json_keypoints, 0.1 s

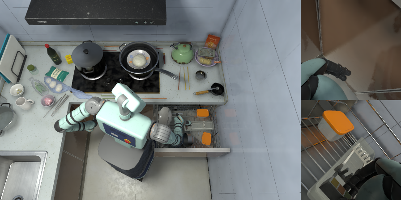R 408 -380 534, -1 -3 -100, 48 -88 2, 8, tips 12 27 104, 18 48 105, 3 48 106. L 96 347 638, 71 -46 -54, -2 -77 63, 81, tips 13 10 103, 18 -89 104, 3 -89 105. Base. Camera -290 -319 2390, 38 18 -91, 43 -90 0
{"right": {"points": [409.7, -376.5, 653.5, 401.4, -368.0, 533.3, 415.0, -392.8, 533.9], "thumb": [12.3, 26.8, 104.3], "index": [17.8, 47.8, 104.9], "middle": [3.5, 47.5, 106.3]}, "left": {"points": [11.1, 402.1, 701.9, 94.9, 308.0, 669.5, 97.3, 385.8, 605.8], "thumb": [12.7, 10.3, 103.3], "index": [17.8, -89.0, 104.3], "middle": [3.4, -89.5, 105.3]}, "base": [0.0, 0.0, 0.000]}

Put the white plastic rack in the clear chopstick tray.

{"right": {"points": [410.0, -376.3, 649.9, 403.8, -371.4, 529.8, 413.3, -389.0, 530.2], "thumb": [11.9, 36.9, 101.3], "index": [17.3, 41.2, 102.3], "middle": [3.3, 42.2, 104.0]}, "left": {"points": [10.9, 402.0, 701.8, 94.8, 307.9, 669.5, 97.2, 385.8, 605.8]}, "base": [0.2, 0.0, 0.000]}
